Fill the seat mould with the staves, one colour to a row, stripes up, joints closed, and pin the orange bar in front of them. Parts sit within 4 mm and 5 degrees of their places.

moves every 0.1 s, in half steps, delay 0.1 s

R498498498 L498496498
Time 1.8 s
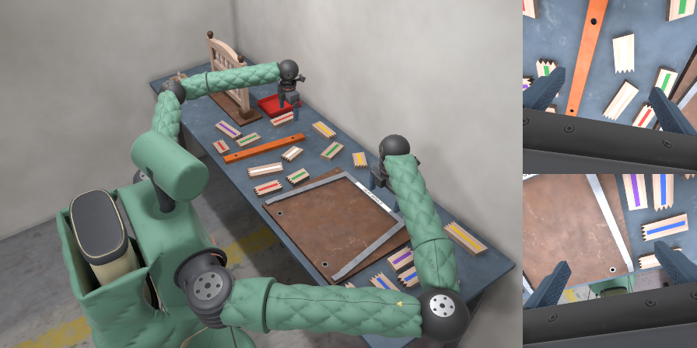C543 R586761496500600500548500412110e584722371 L514777649500600500548500412110e388738640

R502504496 L499500492500514500500
R507516493 L502506484500534500500
R516536488502498500500 L503510476500554500500
R524552483502496500460 L503514472500566500500
R531568479500496500460 L504516470500574500500e512508501
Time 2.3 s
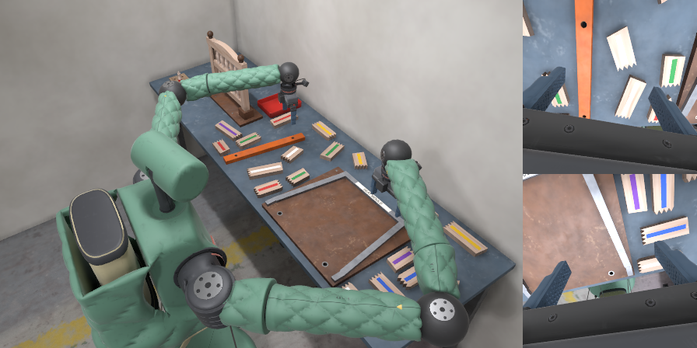C543 R589767495500600500549500413110e584725369 L514779645500600500520500402110e388739640

R532576482500496500460 L504516468500576500500e516504500
R535582480500496500467e501544490 L504518470500578500500e518504502
R537584478500496500500e501542492 L504520470500578500500e516512502
R537574480 L504514468500578498500e514508502
R533580478500498498500 L502518468500578500460e518508500
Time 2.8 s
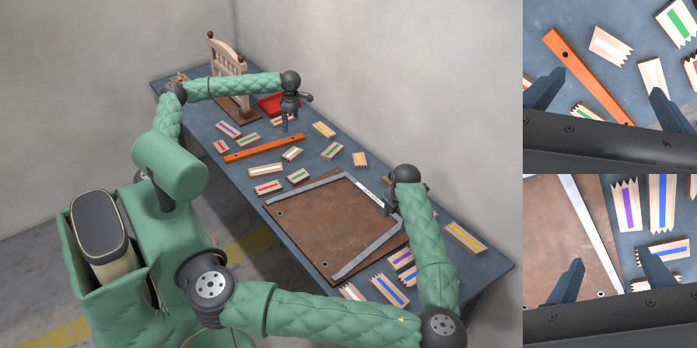C543 R598788490499600500552500415063e584734364 L516785638500600500451500413110e389740640

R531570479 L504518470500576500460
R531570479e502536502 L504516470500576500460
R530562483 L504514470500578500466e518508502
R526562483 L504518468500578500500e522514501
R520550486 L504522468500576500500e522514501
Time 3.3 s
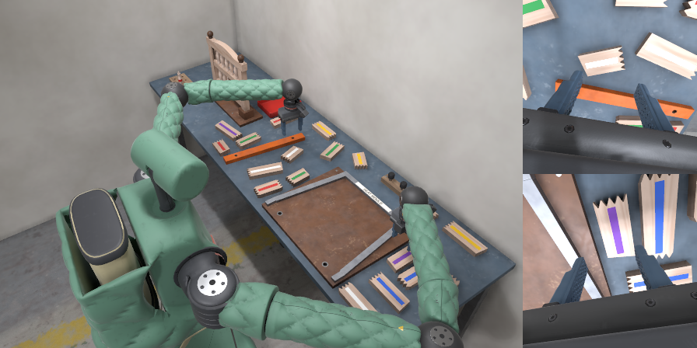C543 R607808485500600500553500415063e584743361 L516790630500600500406500467068e390741640

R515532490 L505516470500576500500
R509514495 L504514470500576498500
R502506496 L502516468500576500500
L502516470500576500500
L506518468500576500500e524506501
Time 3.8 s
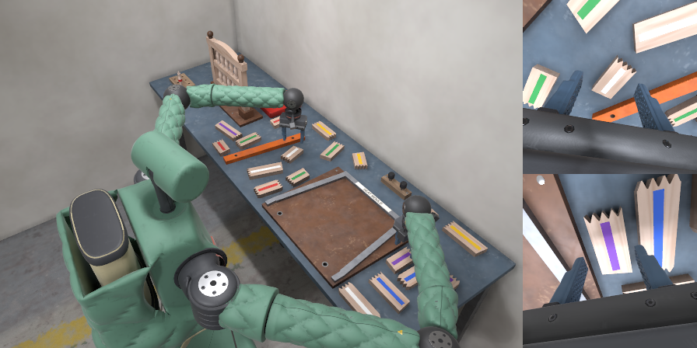C543 R610814484500600500553500415063e583747360 L518797622500600500410500544068e392745640

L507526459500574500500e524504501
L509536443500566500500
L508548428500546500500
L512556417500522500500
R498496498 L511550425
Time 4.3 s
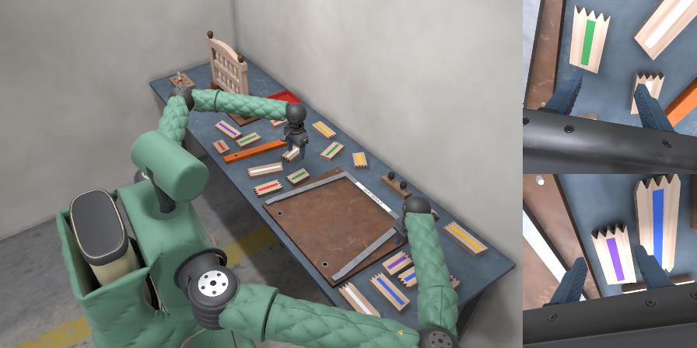C543 R610815484500600500553500415063e583747360 L520807608500600500441500581068e397747640

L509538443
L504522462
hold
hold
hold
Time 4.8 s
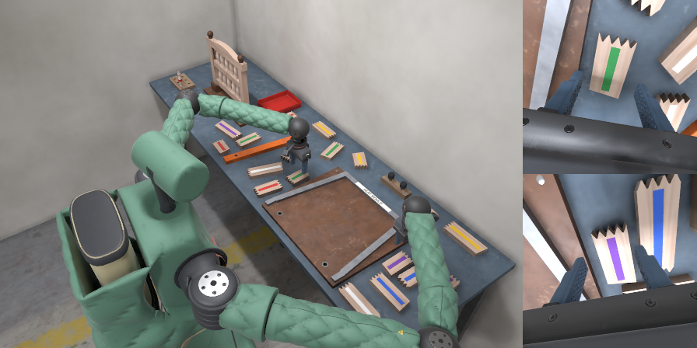C543 R609814484500600500553500415063e583747360 L522814598500600500442500581068e403751640

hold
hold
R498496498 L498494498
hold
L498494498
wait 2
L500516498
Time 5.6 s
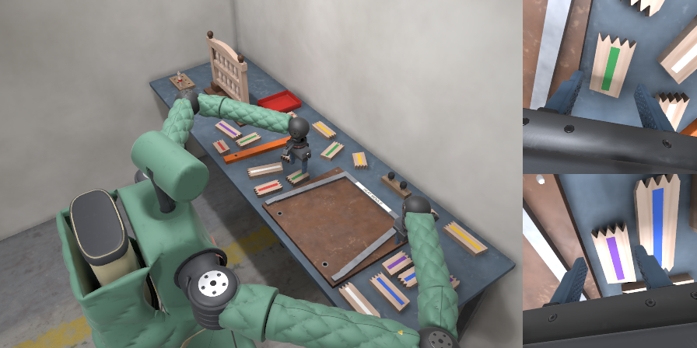C543 R609814484500600500553500415063e583747360 L522814598500600500442500581068e403750640

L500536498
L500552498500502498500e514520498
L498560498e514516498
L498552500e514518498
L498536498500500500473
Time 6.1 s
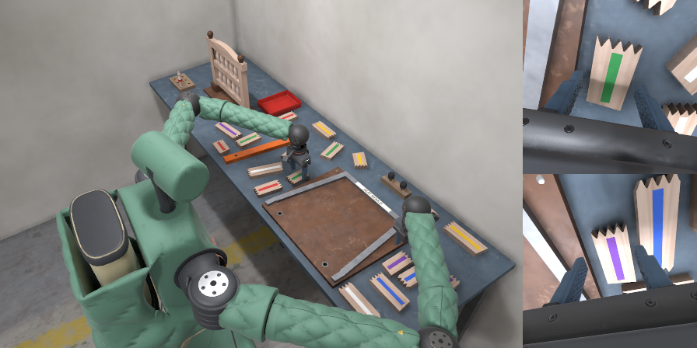C543 R609814484500600500553500415063e583747360 L522825598500600500442500582068e403753640

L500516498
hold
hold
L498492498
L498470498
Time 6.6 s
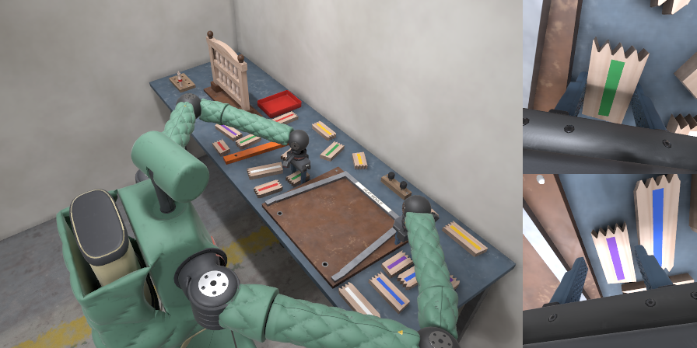C543 R609814484500600500553500415063e583747360 L522830598500600500442500582054e403755640

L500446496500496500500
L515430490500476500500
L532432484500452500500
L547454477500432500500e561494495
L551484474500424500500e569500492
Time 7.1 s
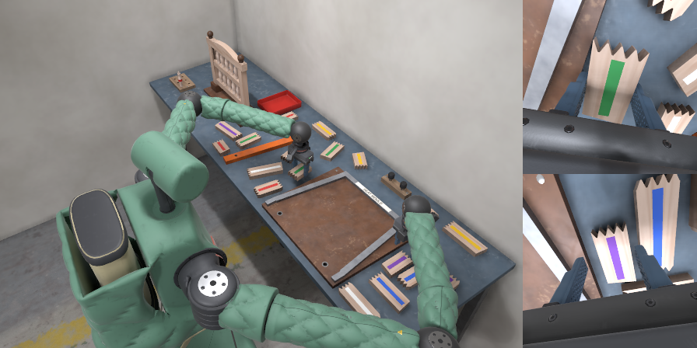C543 R609814484500600500552500415063e583747360 L525817596501600500429501570054e406752640

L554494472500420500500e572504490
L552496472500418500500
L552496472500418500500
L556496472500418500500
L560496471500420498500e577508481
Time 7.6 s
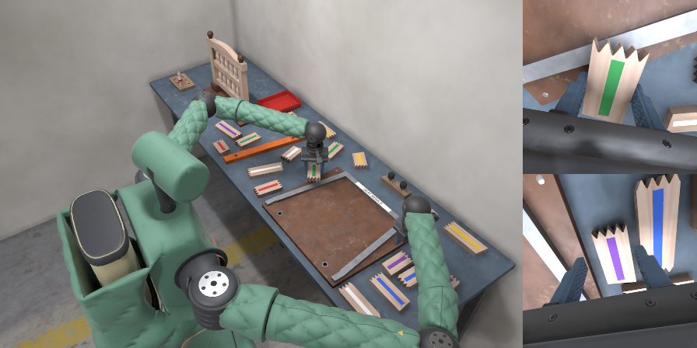C543 R609814484500600500553500415063e583747360 L541815589500600500400500496054e426753637

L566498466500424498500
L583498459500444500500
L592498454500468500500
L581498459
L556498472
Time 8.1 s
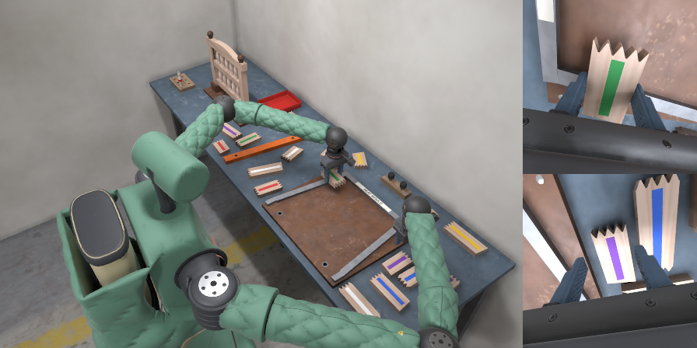C543 R609814484500600500552500415063e583747360 L560816580500600500414500449054e444755631

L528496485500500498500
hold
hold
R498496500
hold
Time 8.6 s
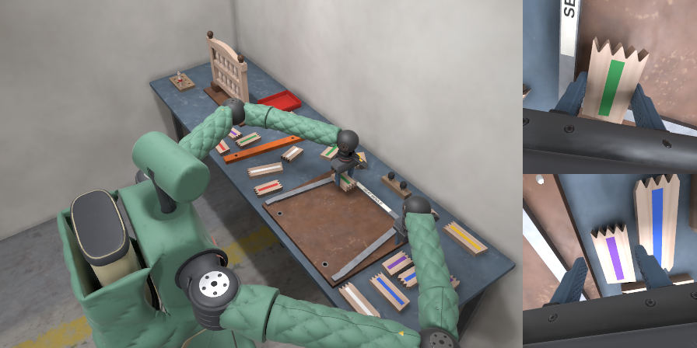C543 R609814484500600500553500415063e583747360 L568816576501600500415501448054e452755628

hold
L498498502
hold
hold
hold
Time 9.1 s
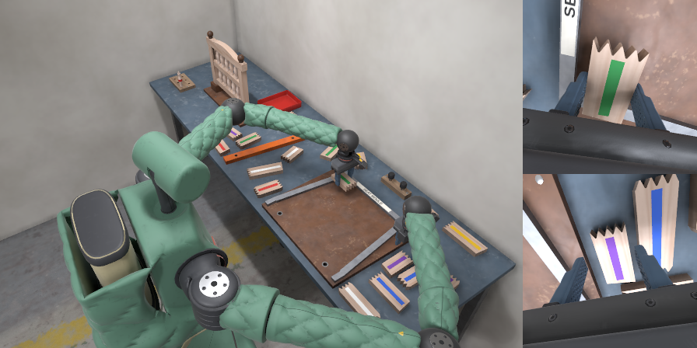C543 R610814484500600500553500415063e583747360 L568816576501600500415501448054e452755628

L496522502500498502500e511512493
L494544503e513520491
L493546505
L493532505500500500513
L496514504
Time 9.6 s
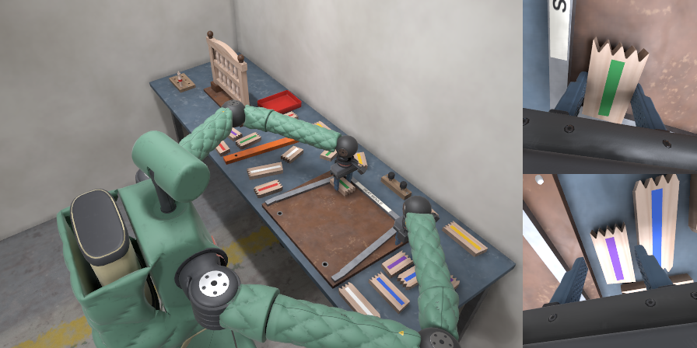C543 R610814484500600500553500415063e583747360 L567825577499600500415499447054e452758627

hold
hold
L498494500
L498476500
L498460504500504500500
